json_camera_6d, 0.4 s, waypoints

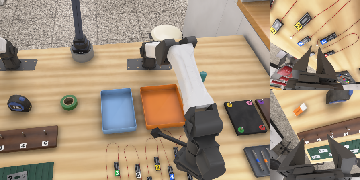R -523 76 761, -4 59 81, 100 -2 6, 75. L 147 238 771, 7 72 69, 67 -55 50, 22. Camera 1566, 1 -63 -77
{"right": {"position": [-0.523, 0.076, 0.761], "rotation": [-0.049, -0.808, 0.586, 0.998, -0.016, 0.061], "gripper": 0.075}, "left": {"position": [0.147, 0.238, 0.771], "rotation": [-0.738, -0.426, 0.523, 0.671, -0.549, 0.499], "gripper": 0.022}}

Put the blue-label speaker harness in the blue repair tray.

{"right": {"position": [-0.523, 0.076, 0.761], "rotation": [-0.049, -0.808, 0.587, 0.998, -0.017, 0.061], "gripper": 0.075}, "left": {"position": [0.149, 0.231, 0.771], "rotation": [-0.768, -0.422, 0.483, 0.638, -0.576, 0.511], "gripper": 0.022}}
